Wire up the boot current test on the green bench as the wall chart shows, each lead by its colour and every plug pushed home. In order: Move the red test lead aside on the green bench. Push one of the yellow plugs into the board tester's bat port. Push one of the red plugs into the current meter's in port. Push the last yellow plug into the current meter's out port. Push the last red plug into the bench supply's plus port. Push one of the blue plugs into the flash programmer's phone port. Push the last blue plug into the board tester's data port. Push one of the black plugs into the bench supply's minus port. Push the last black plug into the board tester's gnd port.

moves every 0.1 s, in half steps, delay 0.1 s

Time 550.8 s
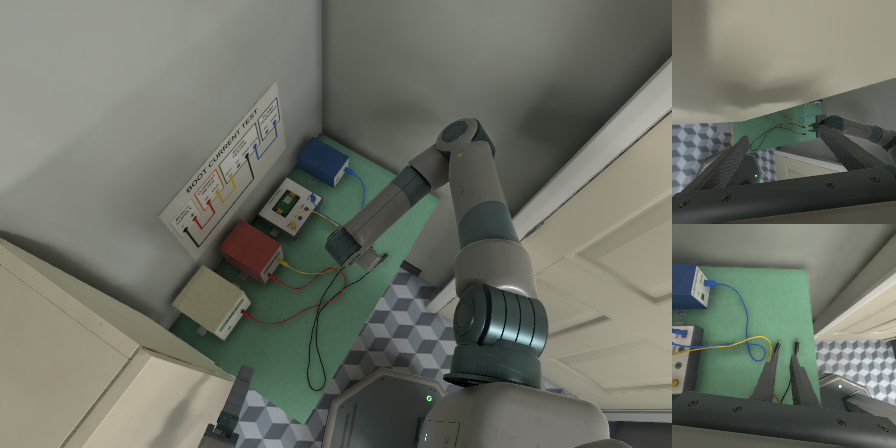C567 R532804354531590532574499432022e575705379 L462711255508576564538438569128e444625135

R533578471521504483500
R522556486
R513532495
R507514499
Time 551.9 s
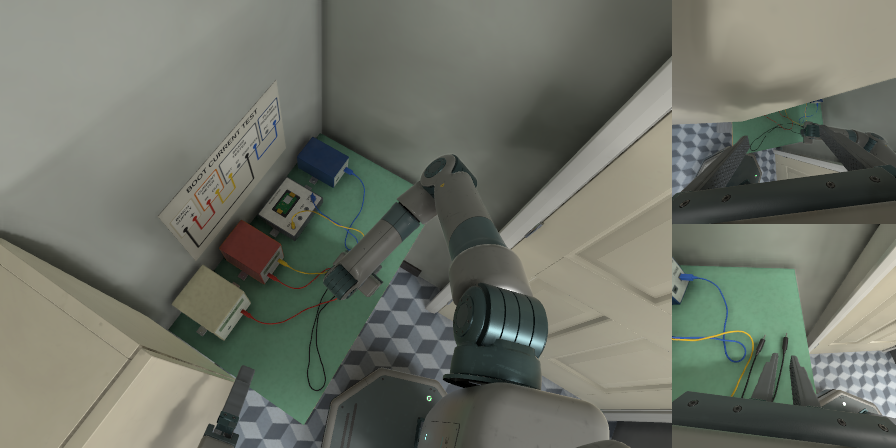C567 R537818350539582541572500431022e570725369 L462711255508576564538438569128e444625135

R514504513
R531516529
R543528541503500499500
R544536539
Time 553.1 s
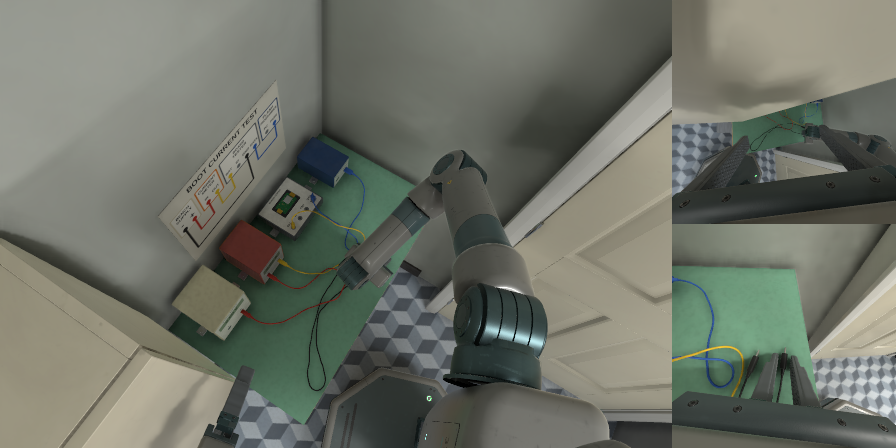C567 R545826358540582542572500431019e575723370 L461711255508576564538438569128e444625135

hold
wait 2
R501492498
R502484496
R503468493
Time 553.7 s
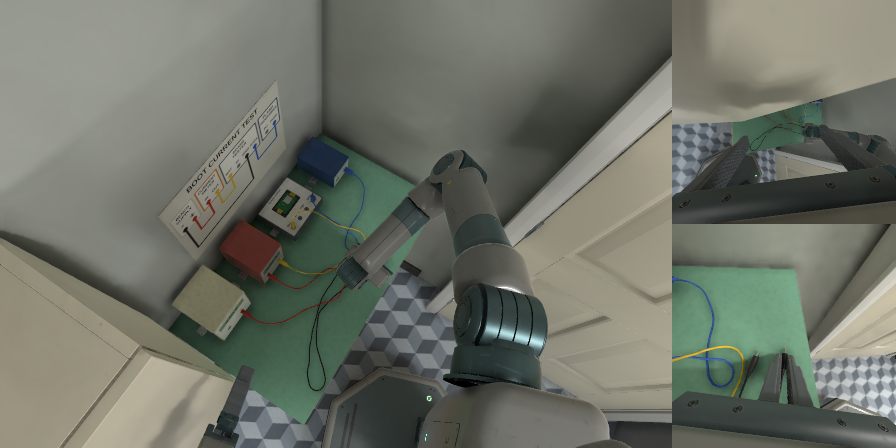C567 R545826358540582542572500431010e575723370 L462711255508576564538438569128e444625135

R504452482500496500500
R504434458500486500500
R501424430500474500500
R489428407500462500500
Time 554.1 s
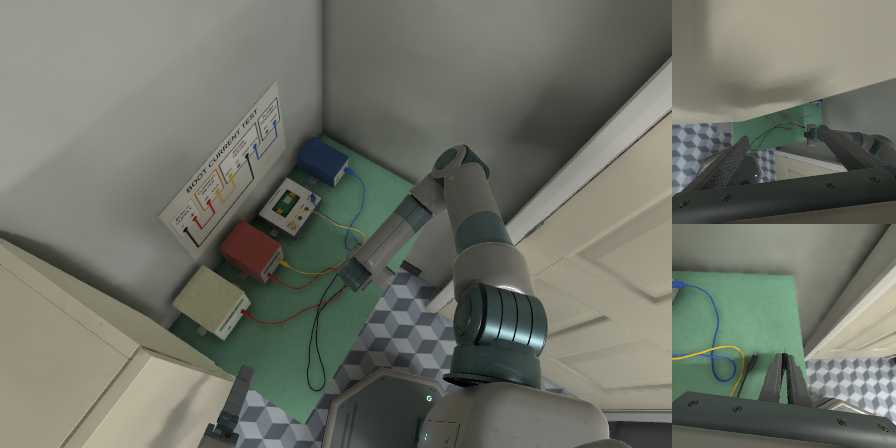C567 R546817353537582544576500435010e576719372 L462711255508576564538438569128e444625135

R479440396500456500500
R472460406501458498500
R469474422501466498500
R470484436500472500500e459546470
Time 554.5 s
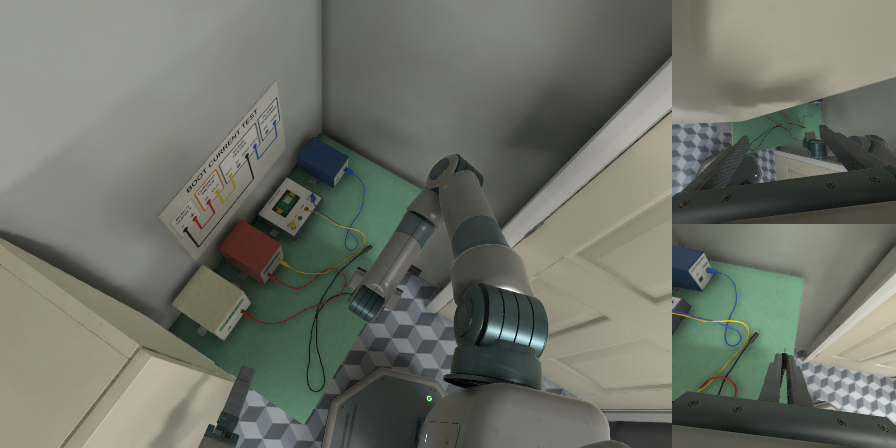C567 R542809339527582551588500453010e574725369 L462711255508576564538438569128e444625135

R470488440500474500500e428526485
R467490441500474500500e391508493
R461490441500472500500e362496495
R458490442500472500500e352490488
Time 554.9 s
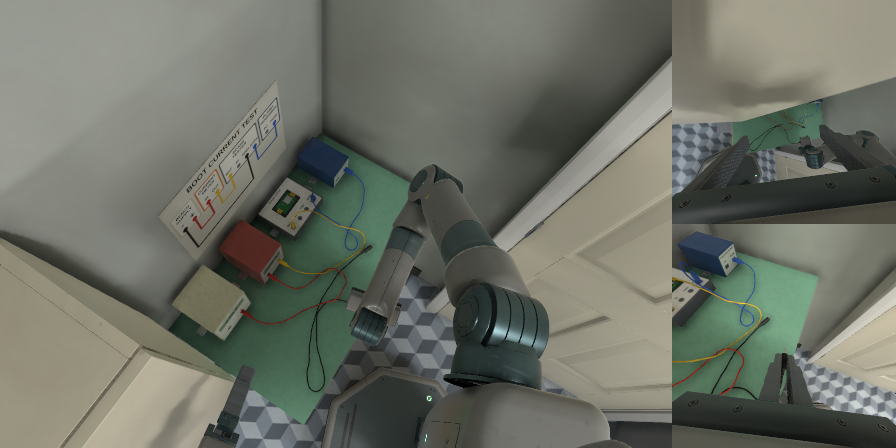C567 R536807328517582555595501469010e558730365 L462711255508576564538438569128e444625135

R451492438500470500500e342490475
R436492429501464498500e327492455
R417494421501456498500e320494436 Le496510498
R404494417501450498500e332496424
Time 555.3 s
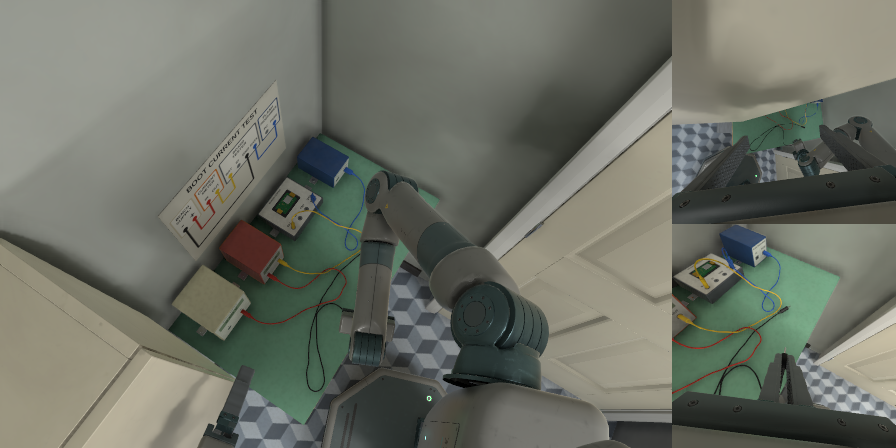C567 R526806317506582557599501489010e531729359 L462711255508576564538438569128e444625135

R396498420501450498500e357496422
R390500424500450500500e384494428
R385504430500450500500
R381506437500448500500
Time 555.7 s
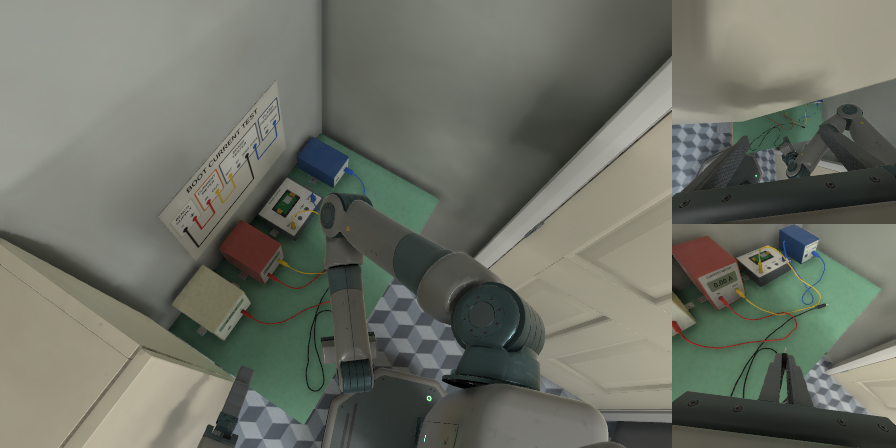C567 R510806306492581557599500514010e513729350 L461711255508576564538438569128e443626134

R377508447500448500500
R372510453500448500500
R371514461498448499500
R369516469497448501500e442446483
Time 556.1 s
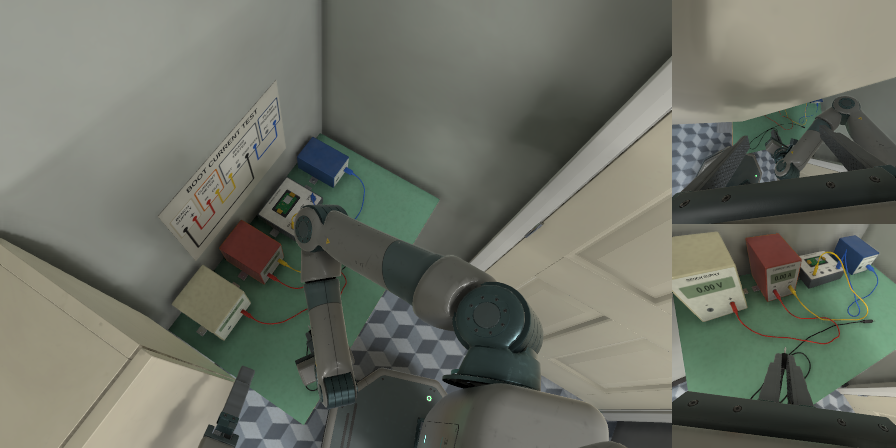C567 R489808297476581553590499543010e500726341 L461711255508576564538438569128e443625134

R369518478497448501500e450442490
R369520489499448502500e457440498
R371524499500448500500e475450511
R371528509500448500500e498466523
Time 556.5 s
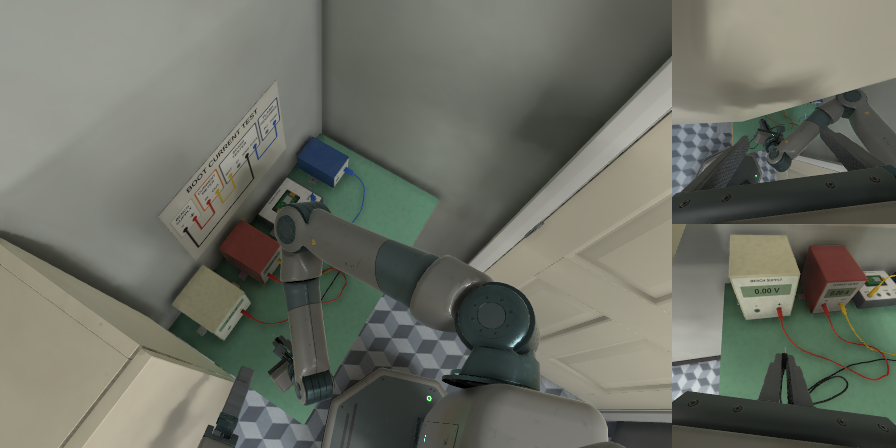C567 R467812293461582543574499567010e491717338 L461711255508576564538438569128e443625134

R379530520498454499500
R395528527497468501500
R421522528497480501500
R448514523
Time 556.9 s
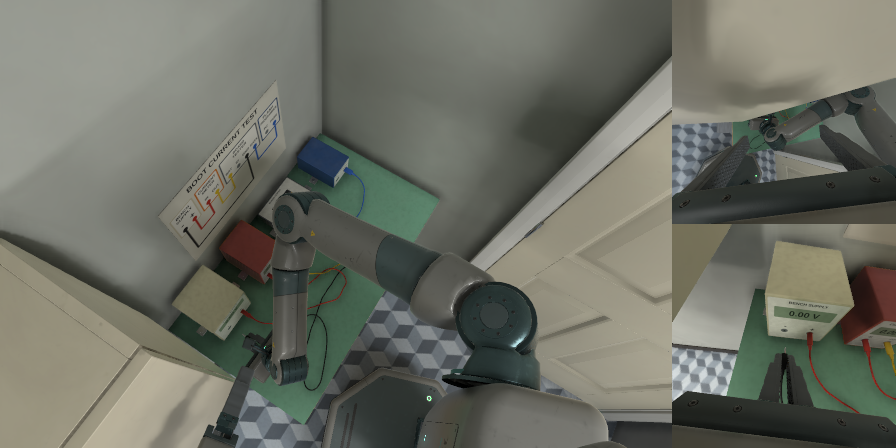C567 R446817297453582532555499583010e490711342 L461711255508576564538438569128e443625134

R471506515
hold
R497498503
hold
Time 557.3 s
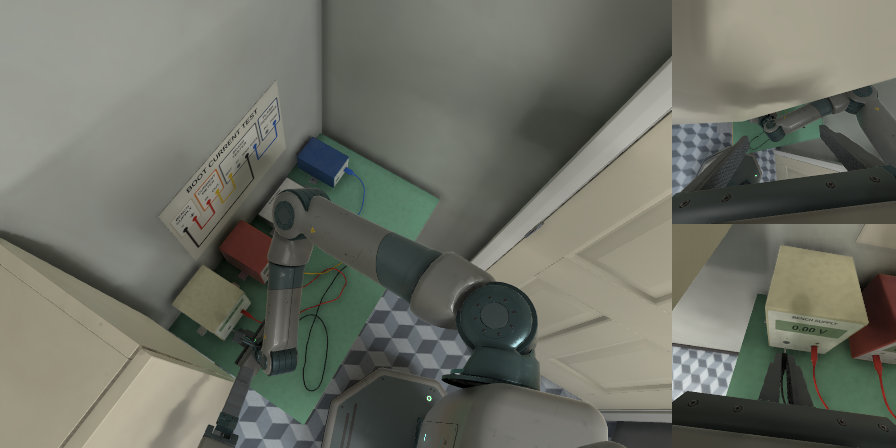C567 R442818299452582531554500584010e490710343 L461711255508576564538438569128e443625134

hold
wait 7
R503500499
hold
hold
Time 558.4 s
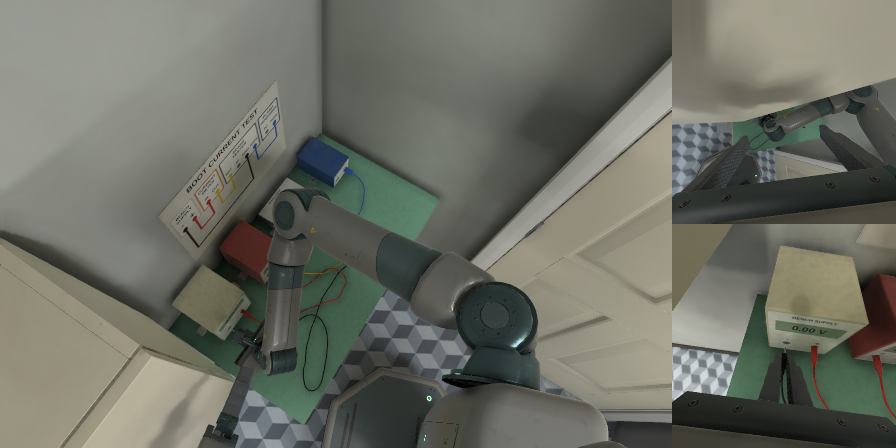C567 R442818299452582531554500584010e490710343 L461711255508576564538438569128e443625134

hold
R499498502
R496498505
R492496507
R490496507
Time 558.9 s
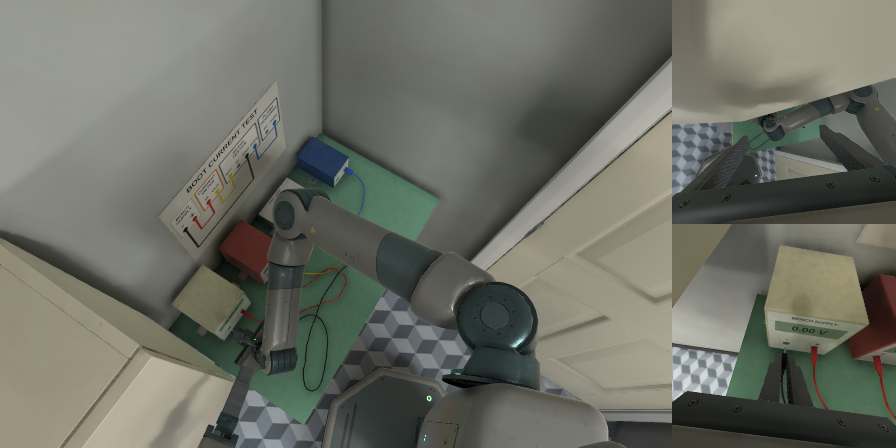C567 R442818300452582531554500584010e490710343 L461711255508576564538438569128e443625134

R490496508
R490498508
R486498511
R483498512
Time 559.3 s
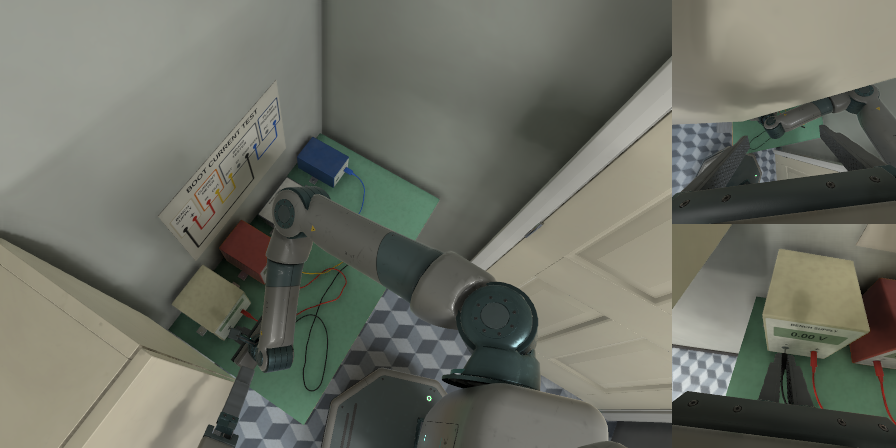C567 R440818301452582531554500584010e490709343 L461711255508576564538438569128e443625134

R480498515
R477498516
R475498517
R475498517
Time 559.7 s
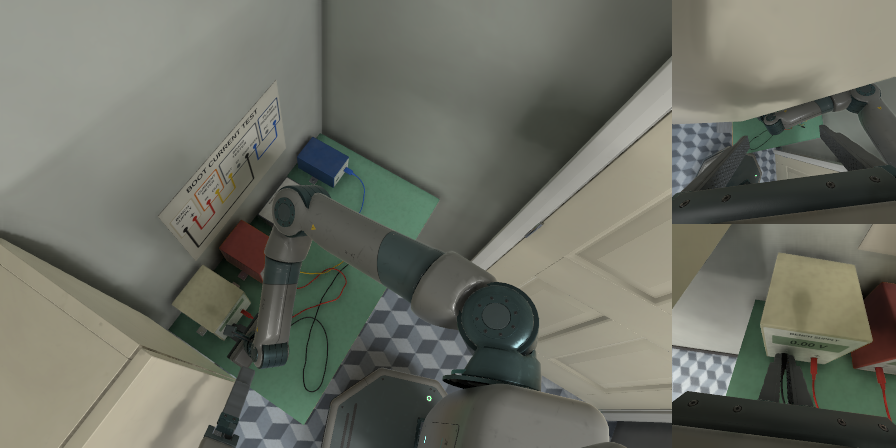C567 R437818302452583530554500584010e490708344 L462711254508576564538438569128e443625134

R474496519501502503500
R475496517
R483496514
R492496507
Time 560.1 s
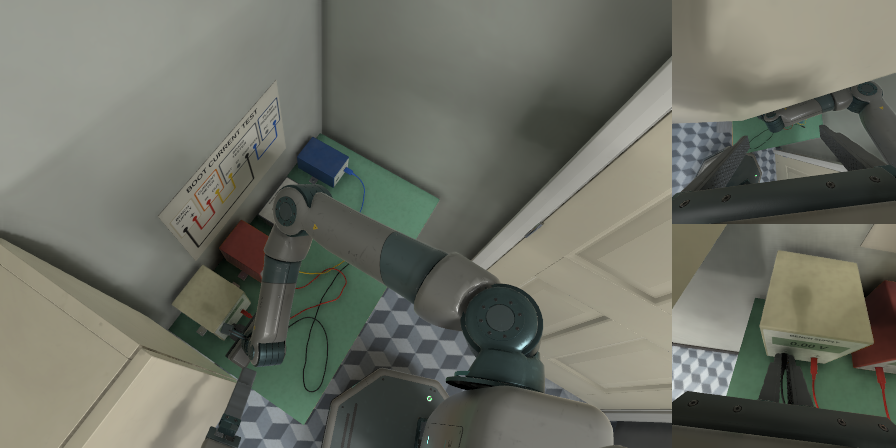C567 R437818302454584529554500584010e490707344 L462711254508576565538438569128e443626134

R499496502
R505496498
R508496497
hold
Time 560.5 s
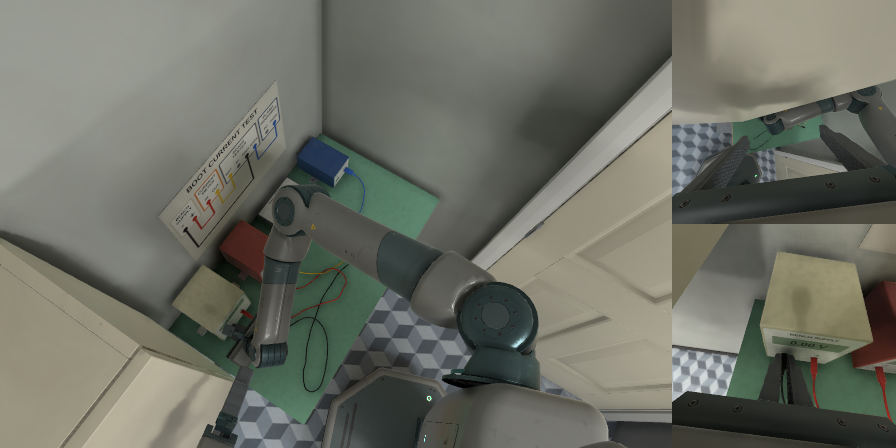C567 R437818302453583530554500584010e490708344 L461711255508576564538438569128e443626135

hold
hold
hold
hold
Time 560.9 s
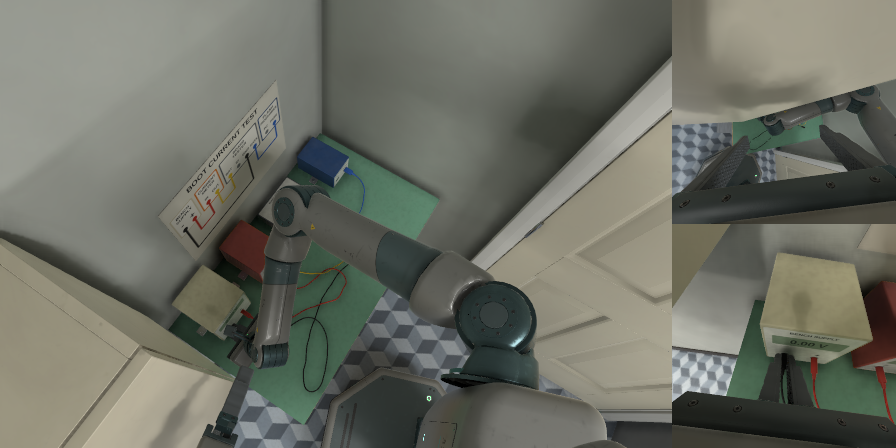C567 R437819302452582531554500584010e490709344 L461711255508576564538438569128e443625134

R503496499
R502496501500500500512
hold
hold
hold
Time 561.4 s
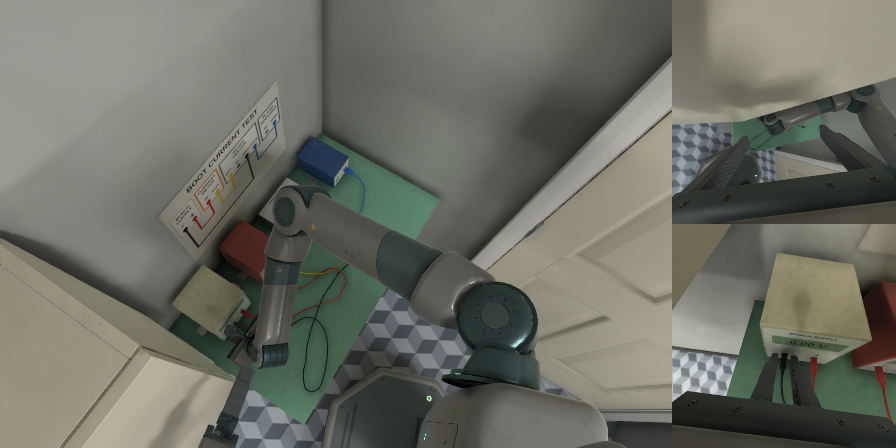C567 R438818302452582531554500584022e490708344 L462711255508576564538438569128e443625134

hold
R503496497
R506490496
R514478493e493486501
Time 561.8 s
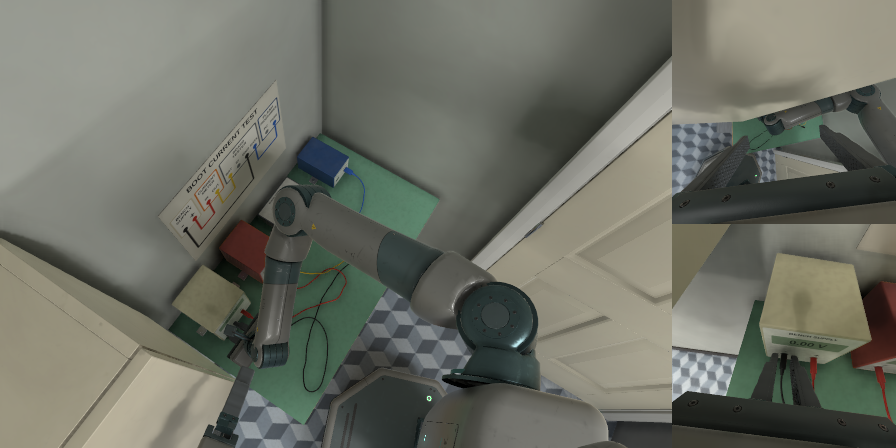C567 R438818303452582531554500584022e490708344 L461711255508576564538438569128e443625134

R522462490500502500500
R536440492500510500500
R550420496500522500500
R562414508500534500500
